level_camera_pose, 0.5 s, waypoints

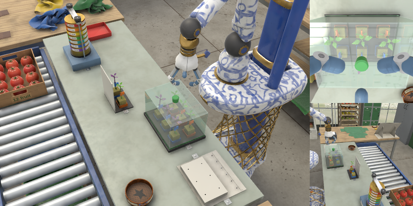R 120 856 996, -2 100 1, -7 0 -100, 46, tips 0 -31 132, 27 15 132, -27 16 132. Base. Camera 1105, 0 70 72, 100 0 0
R530714499498600501493500400046t500500500i500500500m500500500 B500500500

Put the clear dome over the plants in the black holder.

done
